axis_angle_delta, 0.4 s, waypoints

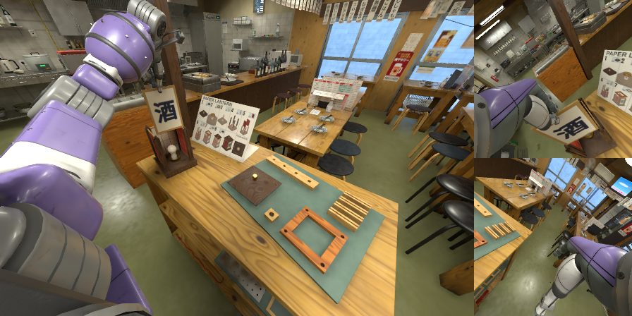R 421 -361 354, 0 0 -100, 100 0 0, 96, tips 15 -12 123, 21 106 124, 4 106 125, -13 107 122. L 424 686 405, 0 7 -100, -14 -99 -7, 0, tips 15 -39 124, 24 -51 126, 6 -52 124, -10 -43 56. Base. Head 40 37. Camera 133 56 555, 61 51 -60, 65 -76 0

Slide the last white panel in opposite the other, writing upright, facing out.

right position: 0.0 0.0 0.0; thumb: 0.0 0.0 0.0
left position: 0.0 0.0 -1.0; rotation: -0.29 0.34 0.89 1.1; gripper: 0.0; thumb: 1.0 -5.0 -3.6; index: -0.8 2.6 -1.5; middle: -0.2 2.2 -1.4; ring: 0.0 0.0 0.0
base: 0.0 0.0 0.0
head: 0.1 -0.1
